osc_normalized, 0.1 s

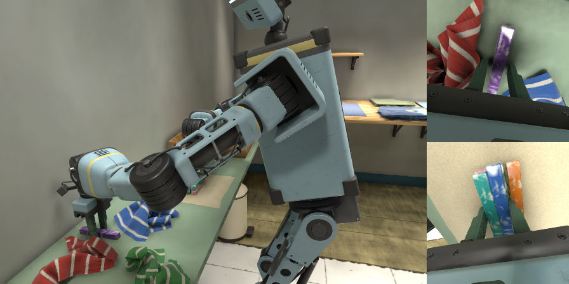R 341 -9 33, 0 1 -100, 100 0 0, 37. L 522 351 21, 0 0 -100, -1 -100 0, 34. Base. Camera -40 988 548, 28 -90 -32, -96 -28 -3

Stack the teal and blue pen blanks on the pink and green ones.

[0.000, 0.000, -0.003, 0.000, 0.000, 0.000, 0.09, 0.000, 0.000, 0.000, 0.000, 0.000, 0.000, 1.00, 0.000, 0.000, 0.000]
